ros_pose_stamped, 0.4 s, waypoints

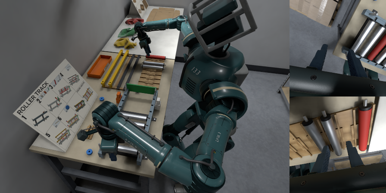R 302 -540 103, -35 8 -93, -21 -98 0, 37. L 448 344 232, 0 0 -100, 0 -100 0, 45. Base. Camera 338 681 843, 0 -71 -70, -100 0 0
right_pose: {position: {x: 0.3015, y: -0.5404, z: 0.1035}, orientation: {x: -0.978, y: 0.101, z: 0.182, w: 0.021}}
right_gripper: {position: 0.0371}
left_pose: {position: {x: 0.4477, y: 0.3437, z: 0.2316}, orientation: {x: -1.000, y: -0.001, z: 0.001, w: 0.000}}
left_gripper: {position: 0.0448}
base: {forward: 0.0000, left: 0.0000, turn_left: 0.000}

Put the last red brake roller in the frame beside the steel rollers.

right_pose: {position: {x: 0.2845, y: -0.6176, z: 0.0805}, orientation: {x: -0.976, y: 0.099, z: 0.193, w: 0.019}}
left_pose: {position: {x: 0.4477, y: 0.3435, z: 0.2317}, orientation: {x: -1.000, y: -0.001, z: 0.001, w: 0.000}}
base: {forward: 0.0000, left: 0.0002, turn_left: 0.000}
